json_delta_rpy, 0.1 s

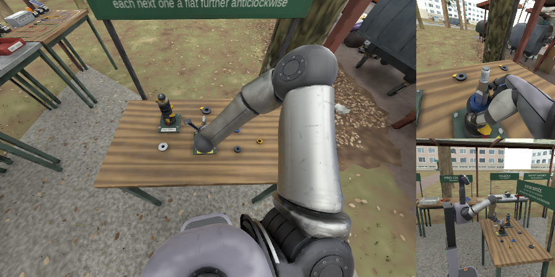R 506 -75 122, 56 31 -77, 47 -88 0, 38, tips 12 5 105, 12 73 105, 5 37 62, -8 34 55. Base. Head -11 57. Camera 120 -15 627, 54 -10 -84, -19 -98 0

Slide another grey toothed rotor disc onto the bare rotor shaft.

{"arm": {"position": {"x": -3.2, "y": -6.6, "z": 7.0}, "grip": 0.52, "thumb": {"thumb_x": 0.0, "thumb_y": -4.1, "thumb_z": 0.0}, "index": {"index_x": 0.0, "index_y": 4.8, "index_z": 0.0}}}
